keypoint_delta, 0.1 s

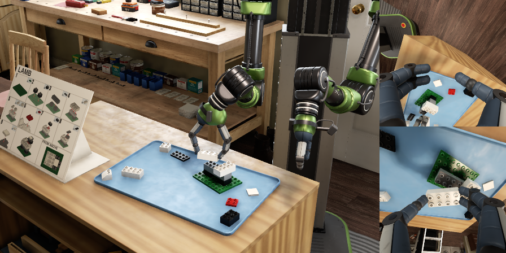R 54 726 1333, -8 97 -22, 96 1 -29, 57, tips 0 -36 145, 12 38 146, -12 38 147. L 307 693 1197, 0 100 0, -30 0 -95, 42, tips 0 30 130, 12 -29 131, -12 -29 131. Base. Camera 827, 0 43 90, 100 1 0

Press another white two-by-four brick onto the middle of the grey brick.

R506495478527505501502508571t500528492i500475495m500475495 L500500500t500500500i500500500m500500500 B500500500
